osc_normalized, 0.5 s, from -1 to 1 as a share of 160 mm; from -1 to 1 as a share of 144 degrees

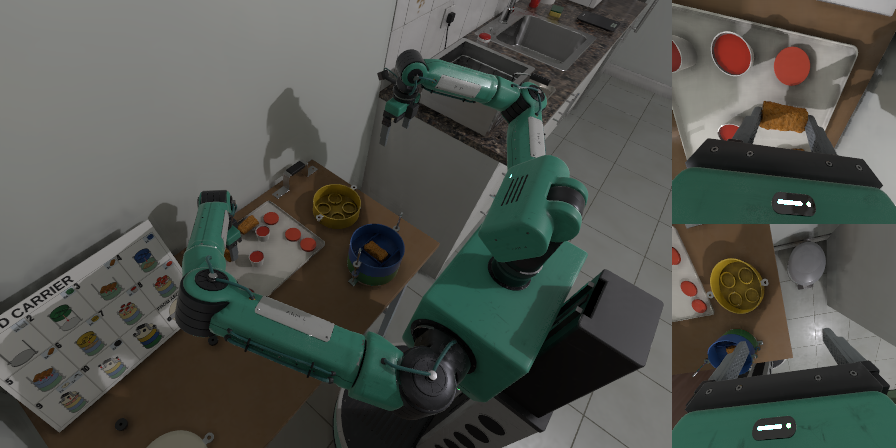R 525 -338 310, 0 0 -100, 0 -100 0, 110. L 717 191 51, 1 0 -100, 100 1 1, 64. Base. Camera 93 538 1034, 36 -52 -78, -76 -65 8

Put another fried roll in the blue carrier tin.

[-0.002, 0.000, 0.001, 0.000, 0.000, 0.000, -1.00, -0.357, -0.350, 0.494, 0.000, 0.001, -0.003, -0.06, 0.000, 0.000, 0.000]
